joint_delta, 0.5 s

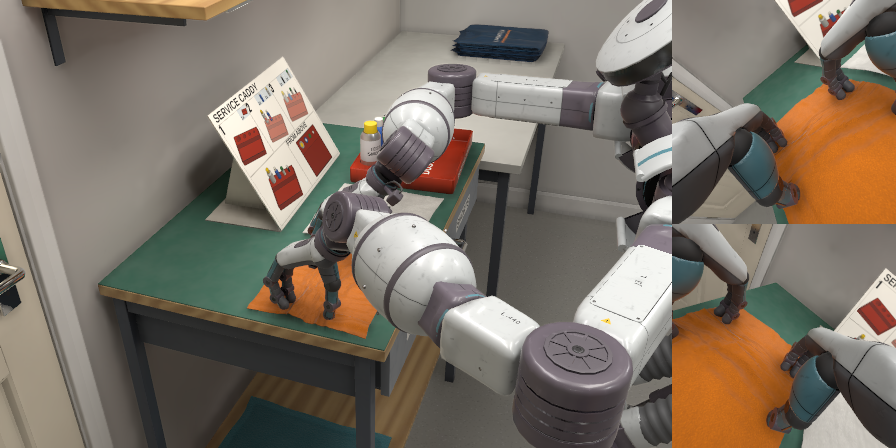R joints 122 18 -86 111 50 -94 87, 693 140 20, 1 -2 -100, 100 6 1, 70, tips 21 9 153, 30 100 155, 6 97 154. L joints 128 73 -92 120 68 -60 39, 709 320 20, 1 2 -100, -97 23 -1, 68, tips 21 -11 153, 29 -100 155, 6 -99 155. Torso joints 288. Base. Camera 329 1274 799, 27 -81 -51, -95 -30 -3

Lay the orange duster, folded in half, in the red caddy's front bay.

R499500498499498501500476t500507500i500492500m500490500 L499500499499498502500476t501494501i500509500m500509500 B500500500
